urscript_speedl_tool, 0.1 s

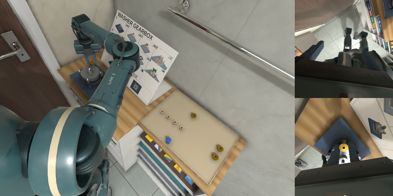R -246 587 625, -1 100 0, 97 1 25, 25. L -593 226 286, 0 100 0, 100 0 2, 110. Base. Camera 679, 6 82 57, 100 -8 0

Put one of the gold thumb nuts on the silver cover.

speedl(in_tool([0.000, 0.000, 0.012, 0.00, 0.00, 0.00]), a=5) # right
rq_move(224) # right
speedl(in_tool([0.000, 0.000, 0.000, 0.00, 0.00, 0.00]), a=5) # left
rq_move(0) # left
set_base([0.000, 0.000, 0.00])
